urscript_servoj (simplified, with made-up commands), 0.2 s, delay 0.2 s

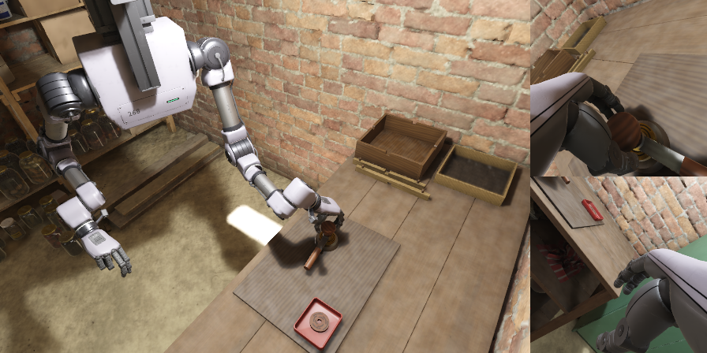R joints -46 21 132 20 -30 -24, 288 -292 138, 35 -8 -93, 82 51 26, 66, tips 15 6 125, 24 87 125, 5 87 126, -11 40 66, -27 38 59. L joints 13 1 78 -35 -85 81, 489 375 97, 0 -1 -100, -17 -99 1, 56, tips 15 -11 124, 24 -82 125, 5 -82 125, -11 -40 66, -27 -38 60. Torso joints 785. Base. Camera 1032 -110 982, -67 33 -66, 49 87 -8
right: servoj([-0.8042, 0.3741, 2.3008, 0.3474, -0.5231, -0.4212])
right: rq_move(79)
right: set_thumb([0.015, 0.006, 0.125])
right: set_index([0.024, 0.087, 0.125])
right: set_middle([0.005, 0.087, 0.126])
right: set_ring([-0.011, 0.040, 0.066])
right: set_little([-0.027, 0.038, 0.059])
left: servoj([0.2290, 0.0088, 1.3679, -0.6142, -1.4870, 1.4180])
left: rq_move(107)
left: set_thumb([0.015, -0.011, 0.124])
left: set_index([0.024, -0.082, 0.125])
left: set_middle([0.005, -0.082, 0.125])
left: set_ring([-0.011, -0.040, 0.066])
left: set_little([-0.027, -0.038, 0.060])
set_torso([0.785])
set_base([0.000, 0.000, 0.0000])

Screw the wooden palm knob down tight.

right: servoj([-0.8054, 0.3767, 2.3009, 0.3494, -0.5222, -0.4197])
right: set_thumb([0.015, 0.006, 0.124])
right: set_index([0.025, 0.087, 0.125])
right: set_ring([-0.012, 0.041, 0.065])
right: set_little([-0.027, 0.038, 0.060])
left: servoj([0.4873, 0.0111, 1.0008, -0.5336, -1.8401, 2.1028])
left: rq_move(136)
left: set_thumb([0.015, -0.019, 0.124])
left: set_index([0.023, -0.076, 0.125])
left: set_middle([0.005, -0.075, 0.125])
left: set_little([-0.027, -0.038, 0.059])
